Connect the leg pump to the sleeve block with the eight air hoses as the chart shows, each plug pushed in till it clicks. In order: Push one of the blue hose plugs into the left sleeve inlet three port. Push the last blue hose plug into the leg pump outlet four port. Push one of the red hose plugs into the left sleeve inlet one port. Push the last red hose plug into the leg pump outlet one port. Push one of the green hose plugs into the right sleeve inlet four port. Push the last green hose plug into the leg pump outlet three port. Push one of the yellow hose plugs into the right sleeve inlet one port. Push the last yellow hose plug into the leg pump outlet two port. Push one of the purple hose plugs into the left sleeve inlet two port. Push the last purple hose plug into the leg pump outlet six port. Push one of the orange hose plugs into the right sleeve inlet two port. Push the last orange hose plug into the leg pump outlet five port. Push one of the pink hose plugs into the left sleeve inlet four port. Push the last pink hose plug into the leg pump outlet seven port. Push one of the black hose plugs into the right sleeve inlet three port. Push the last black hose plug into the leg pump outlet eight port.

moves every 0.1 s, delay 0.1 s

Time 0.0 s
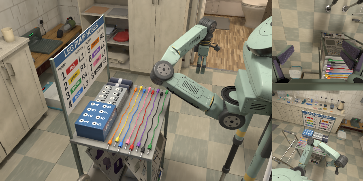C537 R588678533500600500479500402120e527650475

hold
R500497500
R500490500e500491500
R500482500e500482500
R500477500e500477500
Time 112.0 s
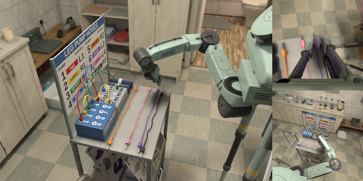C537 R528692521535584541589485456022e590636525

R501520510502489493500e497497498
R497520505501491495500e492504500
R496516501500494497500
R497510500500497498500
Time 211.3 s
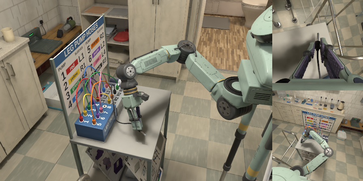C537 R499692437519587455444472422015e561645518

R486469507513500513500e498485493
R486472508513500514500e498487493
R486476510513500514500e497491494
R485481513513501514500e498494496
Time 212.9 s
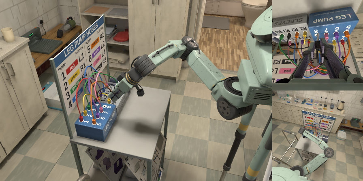C537 R472673464444578527456499410015e562641517

R481514509505500506500
R486510506502500503500
R491505505501500501500
R495502502
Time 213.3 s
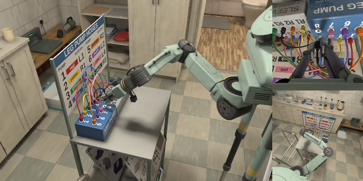C537 R464678468437570534456503410015e559645517

hold
R500500500
hold
hold
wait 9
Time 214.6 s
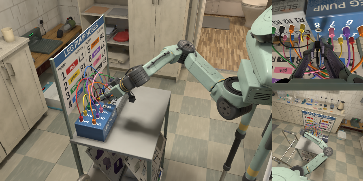C537 R462679469437570534456504410015e559645517

hold
hold
hold
hold
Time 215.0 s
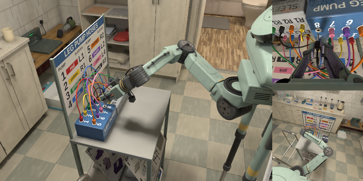C537 R462679469437570534456504410015e559645517

hold
hold
hold
hold
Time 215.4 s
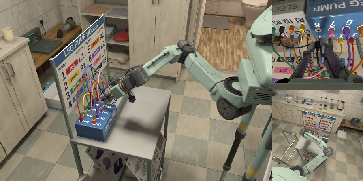C537 R462679469437570534456504410015e559645517

hold
hold
R500503500
R500506500
R499509500
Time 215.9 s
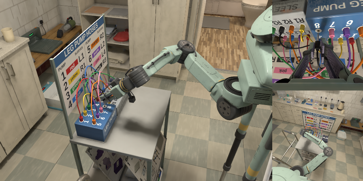C537 R462680469437570534456504410015e559645517

R499509500500500499500
R500507500498500494500
R500505500495501489500e494498495
R499503500493501485500e491498493
